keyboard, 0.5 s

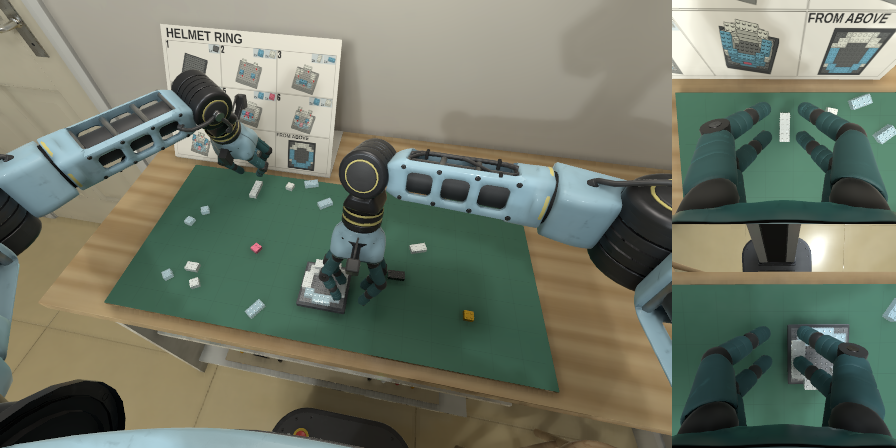R 27 490 226, -8 93 -36, -98 -2 18, 27, tips 19 -22 131, 19 21 131, -19 18 128, -19 -22 131. L -189 471 517, 8 93 37, 98 0 -20, 27, tips 19 22 131, 19 -21 131, -19 -22 131, -19 22 131. Base. Head 10 53. Camera 1354, 0 80 59, 100 0 0

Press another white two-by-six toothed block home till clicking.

R> f3 middle 0 5 3
